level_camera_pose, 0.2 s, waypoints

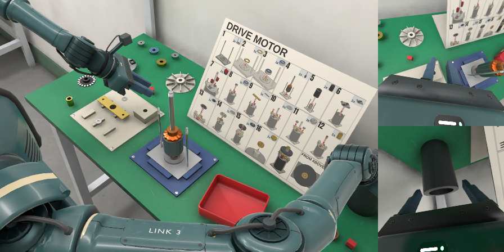R 419 679 488, 61 71 36, -51 0 86, 100. L -115 671 778, 69 70 19, 27 -1 -96, 26. Base. Camera 1587, 0 73 69, 100 0 0
R605670372561571536449500586100 L471668445569570519527499404026 B500500500

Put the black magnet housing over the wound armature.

R605670372560571536449500586100 L471668445568570519527499404026
